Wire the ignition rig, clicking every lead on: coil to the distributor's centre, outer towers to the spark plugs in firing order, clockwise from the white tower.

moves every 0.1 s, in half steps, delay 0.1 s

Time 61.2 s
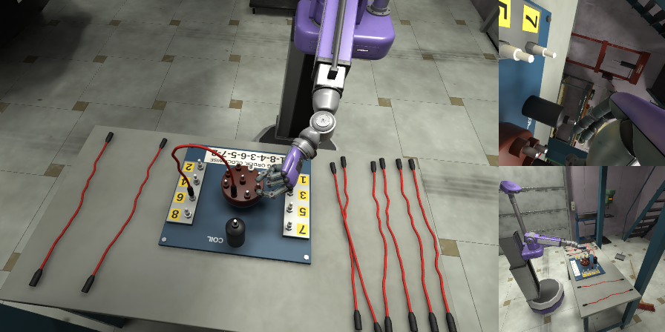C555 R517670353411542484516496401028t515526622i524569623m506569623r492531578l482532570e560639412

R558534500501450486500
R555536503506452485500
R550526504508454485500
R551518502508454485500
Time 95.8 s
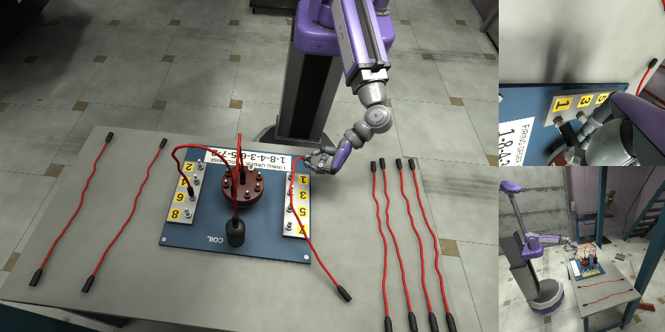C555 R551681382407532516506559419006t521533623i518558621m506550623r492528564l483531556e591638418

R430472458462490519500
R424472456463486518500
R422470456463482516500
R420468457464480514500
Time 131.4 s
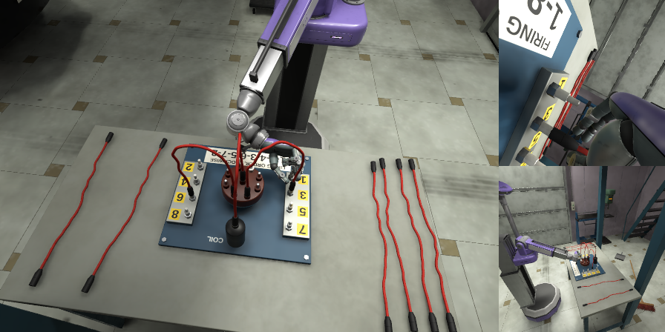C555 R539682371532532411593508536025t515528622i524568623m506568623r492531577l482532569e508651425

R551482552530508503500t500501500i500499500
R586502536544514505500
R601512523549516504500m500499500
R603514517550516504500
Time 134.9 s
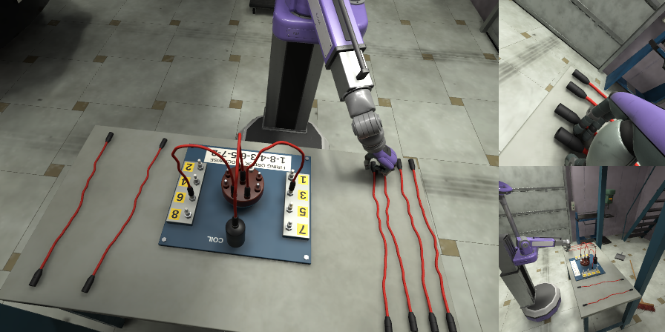C555 R615706395494600502598506481027t516526622i524568623m506568622r492531578l482532570e585645419

hold
Rm500501501
hold
Rt499502500i500499500m500500501
Rt499505500i500496500m500497501
hold
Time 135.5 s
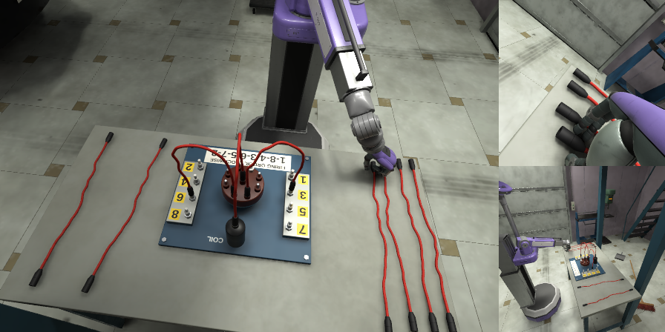C555 R615706395494600501598506481026t515527622i524568623m506568622r492531578l482532570e585646419

Rt500505500i500496500m500496500
Rt500504500i500496500m500495500
Rt500504500i500496499m500495500
Rt500504500i500496499m500496500
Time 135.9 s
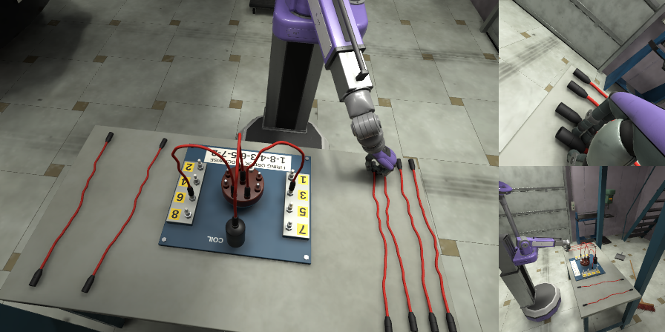C555 R615706395494600501598506481016t515533622i524563623m506564623r492531578l482532570e585646419

Rt500499500i500501500m500496500
Ri500503501m500496501
hold
Rm500496500
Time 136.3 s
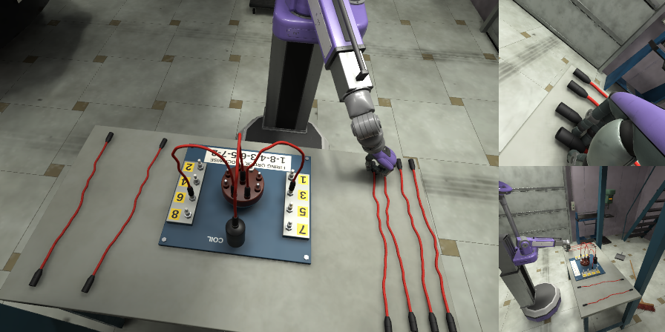C555 R615706395494600501598506481015t515532622i524564623m506560623r492531578l482532570e585646419

Rm500494500
Rt500502500i500498500m500498500
Rt502516494i499491498m500494497r500499498l501500499
Rt504529487i498484496m499489494r500499496l501499496
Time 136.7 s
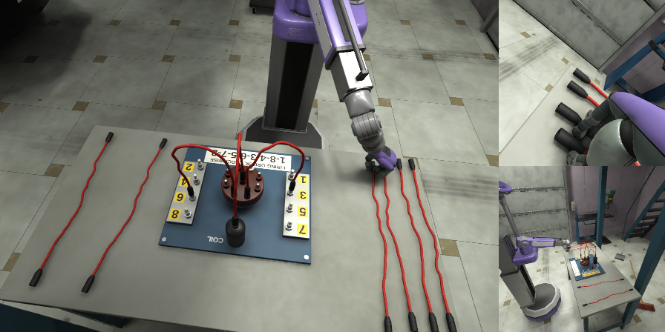C555 R615706395494600501598506481015t515531622i524564623m506558623r492531578l482532570e585646419

Rt505536480i497481494m499483490l502499496
Rt504533482r500499496l502499496
Rt505534482i497482494m500482491r500499496l502500496
Rr500499496l501499496
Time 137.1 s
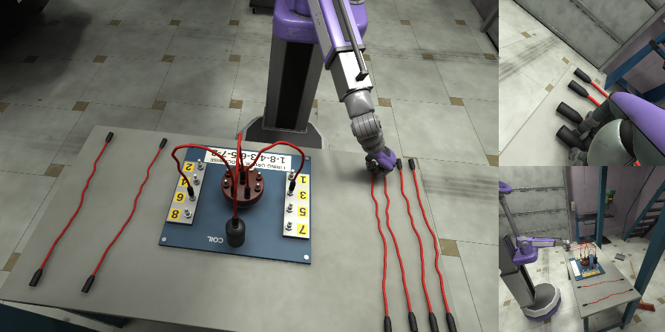C555 R615706395494600501598506481008t515535621i523560622m503556622r492530574l483531565e585646419

Rt506534481r500499496l501499496
Rt505536481i497481494m500482491r500499496l500499496
hold
Rt505537480i496481493m499482490r500499496l500500498
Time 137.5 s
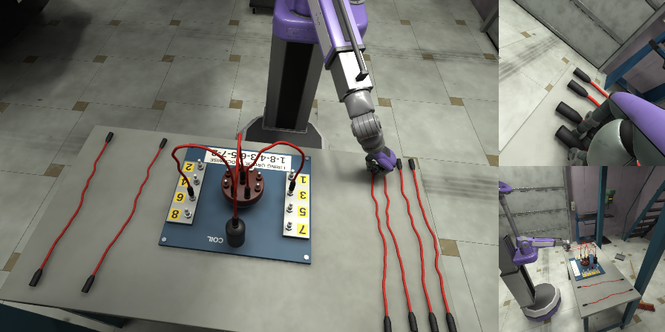C555 R615706395494600501598506481008t515534622i525558622m507555622r492529569l483530560e585646419

Rt505539479i495482493m497481490r500499496l500501498
hold
R497488503i498480493r500500496l500501499
R497468503
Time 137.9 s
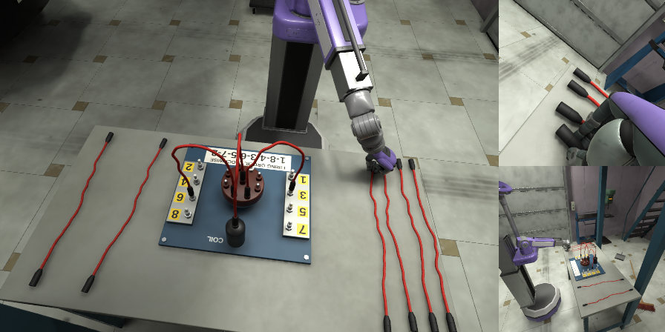C555 R615706395494600501598506481007t517535622i520559622m507555622r492528566l483531557e585646419

R483446504497498497500t503535482i498482494m498483492l501500499
R461436509491492496500t503534485i493487495m497482492r500501497
R433436512483484494500m498482493
R412448515476478490500t510536483i497485494m498481491l500500501
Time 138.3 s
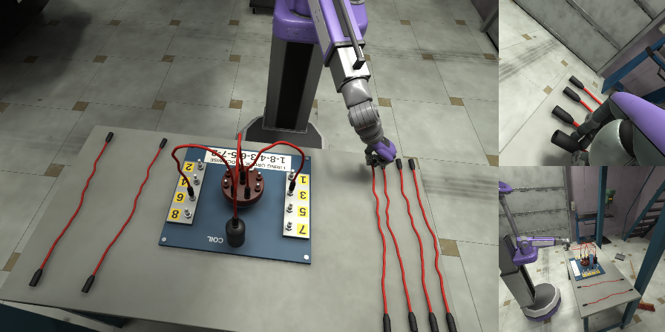C555 R610695396496600497599503485006t509535622i523556621m507555624r492529564l483531556e581638421

R395456515472476489500t511539480i497482493m498479489
R391460514471476491500t512541477i497481492m498477486r499500499
R389460516471476491500
R388460518469476490500
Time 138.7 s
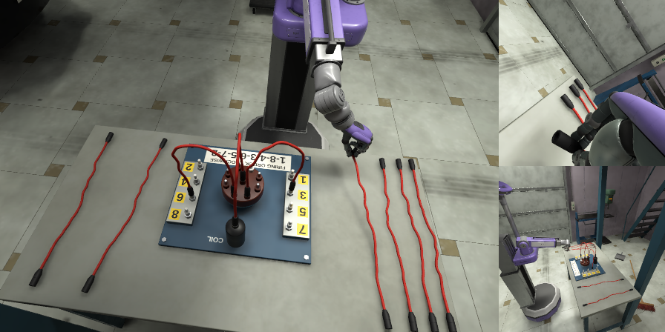C555 R589685398507597476600494503005t508536623i522555621m506555625r492529564l483531556e561632429

R388462518467476490500
R390464520467476490500
R389466524467476492500
R388468526467478492500
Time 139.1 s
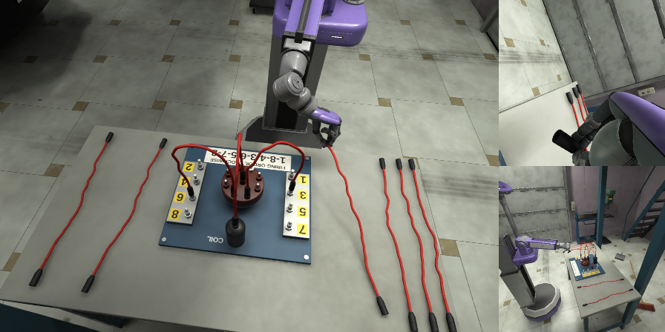C555 R563676402522586454596489525005t508536623i522556621m506555625r492529564l483531556e533628438

R389472532465480493500
R391478539465482493500
R394484544466484496500
R394492546466486498500
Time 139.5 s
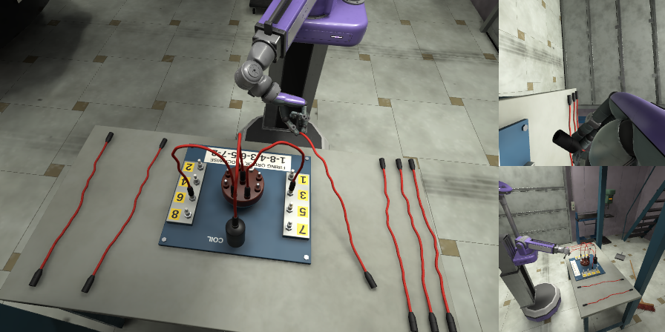C555 R540670409534570437591492540005t508536622i522556621m506555625r492529564l483531556e511629448

R398502537466492498500
R403508519462498497500
R414508483462508497500
R428500441467516494500
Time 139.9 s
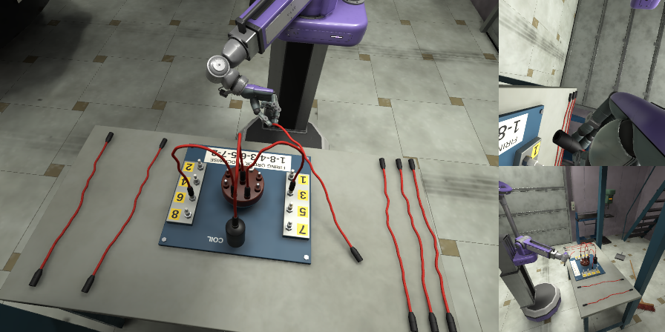C555 R522670413537552423590500543005t508536622i522556621m506555625r492529564l483531556e497633455

R436494416471520493500
R439492406473520493500
R441494405475520494500
R445494406477520492500
